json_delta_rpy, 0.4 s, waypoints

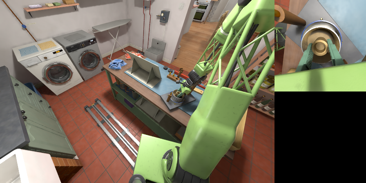R 602 -24 90, -2 25 -97, 100 9 0, 41. Base. Camera 14 213 766, 61 15 -78, 24 -97 0

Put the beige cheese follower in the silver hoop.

{"arm": {"position": {"x": 0.1, "y": -0.2, "z": -7.6}, "rotation": {"roll": -0.1, "pitch": 0.0, "yaw": -0.1}, "grip": 0.31}, "base": {"forward": 0.1, "left": 0.1, "turn_left": 0.0}}
